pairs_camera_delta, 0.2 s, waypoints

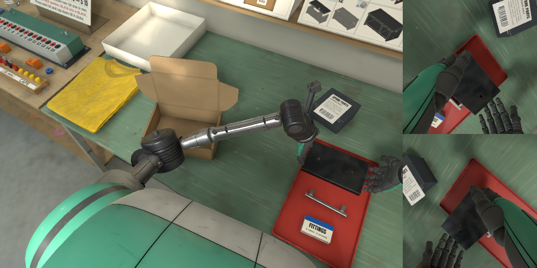R 416 66 730, -66 -27 70, 58 43 70, 30, tips 55 104 74, 27 143 97, 5 154 101, -17 145 97, -40 123 85. L 367 48 747, 87 47 11, 17 -8 -98, 30, tips 56 -104 74, 27 -143 97, 5 -155 100, -17 -146 96, -40 -123 85. Base. Camera 838, -6 -56 -83

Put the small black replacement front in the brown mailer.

R: position x=-43 y=+3 z=-23 rotation rx=+1.2 ry=-1.3 rz=+2.0 grip=-15 thumb thumb_x=+0 thumb_y=-1 thumb_z=+0 index index_x=+0 index_y=+0 index_z=+0 middle middle_x=-1 middle_y=-9 middle_z=+9 ring ring_x=+0 ring_y=-9 ring_z=+9 little little_x=+0 little_y=+0 little_z=+0 | L: position x=-28 y=+8 z=-29 rotation rx=-1.1 ry=+3.0 rz=+0.5 grip=-15 thumb thumb_x=-1 thumb_y=+0 thumb_z=+0 index index_x=+0 index_y=+0 index_z=+0 middle middle_x=+0 middle_y=+9 middle_z=+11 ring ring_x=+1 ring_y=+12 ring_z=+12 little little_x=+0 little_y=+0 little_z=+0 | base forward=+0 left=+0 turn_left=+0.0
